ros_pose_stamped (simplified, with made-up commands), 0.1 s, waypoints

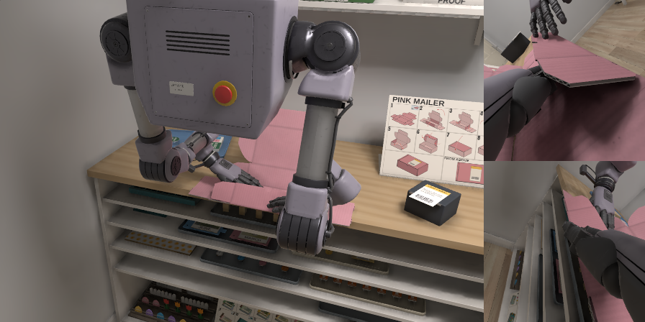R 266 -139 860, 6 13 -99, 40 91 14, 30, tips 56 104 74, 30 143 97, 5 153 102, -20 146 97, -45 125 80. L 402 112 831, 9 -19 -98, 11 98 -18, 29, tips 55 -104 74, 30 -143 97, 5 -153 102, -20 -144 98, -44 -120 88. Base. Camera -786 -328 1593, 85 29 -44, 33 -94 1
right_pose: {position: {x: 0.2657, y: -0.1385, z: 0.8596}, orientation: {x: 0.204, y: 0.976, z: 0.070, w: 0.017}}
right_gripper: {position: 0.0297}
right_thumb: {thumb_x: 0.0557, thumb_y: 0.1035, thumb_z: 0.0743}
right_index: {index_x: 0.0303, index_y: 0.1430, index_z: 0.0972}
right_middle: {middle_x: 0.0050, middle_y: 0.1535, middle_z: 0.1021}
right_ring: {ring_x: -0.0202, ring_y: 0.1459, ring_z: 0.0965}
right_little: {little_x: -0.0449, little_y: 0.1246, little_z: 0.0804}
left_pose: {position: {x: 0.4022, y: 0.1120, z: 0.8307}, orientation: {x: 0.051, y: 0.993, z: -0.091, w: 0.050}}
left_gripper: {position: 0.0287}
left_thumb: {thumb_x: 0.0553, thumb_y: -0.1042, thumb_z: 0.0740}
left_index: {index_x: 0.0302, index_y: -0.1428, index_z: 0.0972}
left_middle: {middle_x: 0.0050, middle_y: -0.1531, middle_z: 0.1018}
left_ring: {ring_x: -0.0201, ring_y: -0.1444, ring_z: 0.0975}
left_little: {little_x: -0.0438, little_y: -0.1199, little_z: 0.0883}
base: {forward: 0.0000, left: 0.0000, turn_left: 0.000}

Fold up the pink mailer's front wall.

right_pose: {position: {x: 0.2559, y: -0.1366, z: 0.8603}, orientation: {x: 0.207, y: 0.976, z: 0.071, w: 0.015}}
right_gripper: {position: 0.0293}
right_thumb: {thumb_x: 0.0558, thumb_y: 0.1035, thumb_z: 0.0743}
right_index: {index_x: 0.0302, index_y: 0.1428, index_z: 0.0973}
right_middle: {middle_x: 0.0050, middle_y: 0.1528, middle_z: 0.1022}
right_ring: {ring_x: -0.0201, ring_y: 0.1448, ring_z: 0.0979}
right_little: {little_x: -0.0448, little_y: 0.1244, little_z: 0.0796}
left_pose: {position: {x: 0.3984, y: 0.1188, z: 0.8176}, orientation: {x: 0.053, y: 0.996, z: -0.049, w: 0.050}}
left_gripper: {position: 0.0145}
left_thumb: {thumb_x: 0.0553, thumb_y: -0.1043, thumb_z: 0.0739}
left_index: {index_x: 0.0284, index_y: -0.1275, index_z: 0.1110}
left_middle: {middle_x: 0.0050, middle_y: -0.1342, middle_z: 0.1187}
left_ring: {ring_x: -0.0199, ring_y: -0.1447, ring_z: 0.0977}
left_little: {little_x: -0.0444, little_y: -0.1221, little_z: 0.0852}
base: {forward: -0.0007, left: 0.0008, turn_left: 0.000}
